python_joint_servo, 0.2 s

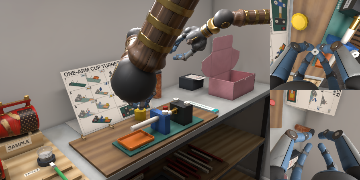R joints 82 57 -117 125 9 -48 91, 680 -240 291, 79 21 -57, 59 -51 63, 34, tips 0 -27 179, 26 0 178, 0 27 179, -26 0 178. L joints 37 29 -76 96 29 -101 105, 603 73 123, 1 -1 -100, -48 -88 0, 19, tips 0 20 178, 19 0 178, 0 -19 177, -20 0 177. Torso joints 563. Base. Camera -145 686 515, 74 -59 -32, -63 -77 -5
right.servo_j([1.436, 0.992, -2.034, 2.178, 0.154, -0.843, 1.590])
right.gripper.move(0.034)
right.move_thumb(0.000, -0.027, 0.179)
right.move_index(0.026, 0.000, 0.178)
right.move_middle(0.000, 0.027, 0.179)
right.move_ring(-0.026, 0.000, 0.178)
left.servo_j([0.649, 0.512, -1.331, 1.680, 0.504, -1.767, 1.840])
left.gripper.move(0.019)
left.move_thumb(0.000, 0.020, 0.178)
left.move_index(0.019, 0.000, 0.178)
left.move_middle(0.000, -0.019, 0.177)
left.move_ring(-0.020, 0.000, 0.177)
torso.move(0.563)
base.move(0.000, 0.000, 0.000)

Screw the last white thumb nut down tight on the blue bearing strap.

right.servo_j([1.435, 0.991, -2.034, 2.176, 0.153, -0.843, 1.590])
right.gripper.move(0.033)
right.move_thumb(0.000, -0.026, 0.179)
right.move_index(0.027, 0.000, 0.178)
left.servo_j([0.657, 0.447, -1.332, 1.800, 0.450, -1.875, 2.020])
left.gripper.move(0.004)
left.move_thumb(0.000, 0.007, 0.171)
left.move_index(0.001, 0.000, 0.167)
left.move_middle(0.001, -0.001, 0.167)
left.move_ring(-0.001, -0.001, 0.167)
